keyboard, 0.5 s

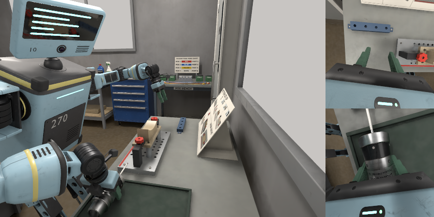R -201 487 507, 8 94 33, 97 -1 -22, 63. L 0 317 1139, 34 93 -14, -37 0 -93, 52. Base. Camera 508, -1 32 95, 100 2 0

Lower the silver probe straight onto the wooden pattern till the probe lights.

R> a3 r74 w19 k7 q11 x10
